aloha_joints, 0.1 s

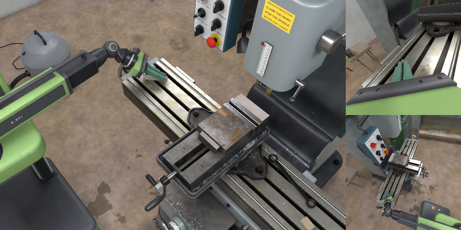R joints -95 117 -52 -59 68, 155 781 907, 63 57 -53, 67 -74 0, 5. Torso joints 543. Camera 995 102 2047, -45 40 -80, 65 76 1
[-1.657, 0.117, -0.901, -1.029, 1.185, 0.05, 0.543]

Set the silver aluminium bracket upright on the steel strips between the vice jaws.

[-1.656, 0.116, -0.905, -1.027, 1.187, 0.00, 0.546]
